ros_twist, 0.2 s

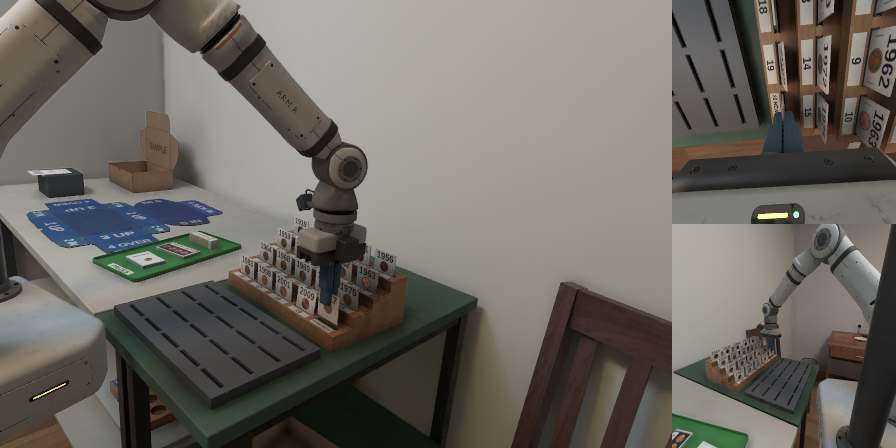R 358 473 901, 0 -1 -100, 26 97 -1, 1. Base. Camera 733 -133 1238, -50 82 -28, 84 54 8

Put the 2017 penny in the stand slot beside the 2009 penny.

twist: {linear: {x: 0.001, y: 0.001, z: -0.034}, angular: {x: 0.00, y: 0.00, z: 0.00}}
gripper: {position: 0.003}
cmd_vel: {linear: {x: 0.000, y: 0.000}, angular: {z: 0.00}}
